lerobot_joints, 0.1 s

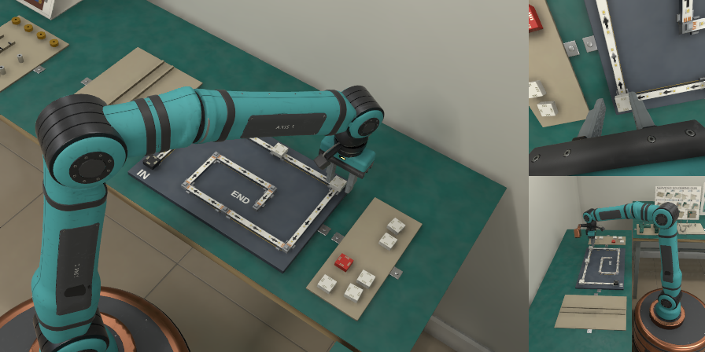R joints 43 6 102 0 71 -30, 532 -445 58, 0 0 -100, 24 97 0, 39. Camera -392 -541 1179, 60 18 -78, 36 -93 7
{"j1.pos": 43.3, "j2.pos": 6.5, "j3.pos": 102.5, "j4.pos": -0.1, "j5.pos": 70.8, "j6.pos": -29.6, "grip.pos": 36}

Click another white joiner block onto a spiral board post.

{"j1.pos": 48.3, "j2.pos": 3.2, "j3.pos": 105.5, "j4.pos": -0.2, "j5.pos": 71.1, "j6.pos": -34.5, "grip.pos": 36}
